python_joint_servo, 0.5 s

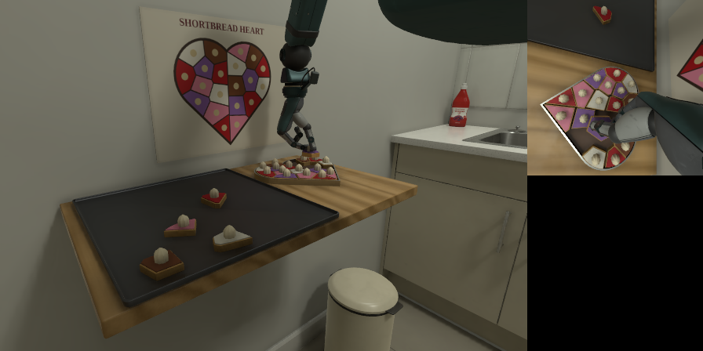R joints 25 63 87 31 -74, 507 -241 67, -40 -45 -80, 53 60 -60, 0, tips 47 37 122, 20 45 119, 5 40 64. Torso joints 841. Base. Camera 26 406 234, 68 -68 -30, -71 -71 -1
arm.servo_j([0.440, 1.092, 1.514, 0.539, -1.287])
arm.gripper.move(0.000)
arm.move_thumb(0.047, 0.037, 0.122)
arm.move_index(0.020, 0.045, 0.119)
arm.move_middle(0.005, 0.040, 0.064)
torso.move(0.841)
base.move(0.000, 0.000, 0.000)

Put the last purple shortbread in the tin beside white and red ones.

arm.servo_j([0.473, 1.155, 1.403, 0.587, -1.523])
arm.move_thumb(0.045, 0.038, 0.122)
arm.move_index(0.020, 0.045, 0.118)
